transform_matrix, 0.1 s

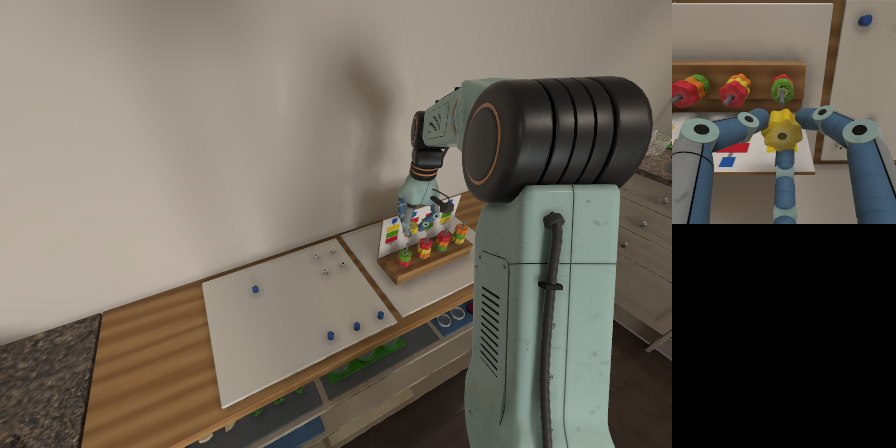R 453 -255 197, -1 1 -100, 51 86 0, 28, tips 0 -23 146, 19 9 146, -19 12 146. Base. Head -27 39. Camera 46 171 662, 69 -35 -63, -45 -89 0
matrix: -0.861 0.508 -0.007 0.453 0.508 0.861 0.006 -0.255 0.009 0.002 -1.000 0.197; gripper: 0.028; thumb: 0.000 -0.023 0.146; index: 0.019 0.009 0.146; middle: -0.019 0.012 0.146
base: 0.000 0.000 0.000
head: -0.472 0.688

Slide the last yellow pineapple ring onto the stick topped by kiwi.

matrix: -0.861 0.509 -0.007 0.454 0.509 0.861 0.001 -0.257 0.007 -0.002 -1.000 0.196; gripper: 0.013; thumb: 0.000 -0.016 0.143; index: 0.012 0.006 0.143; middle: -0.012 0.006 0.142
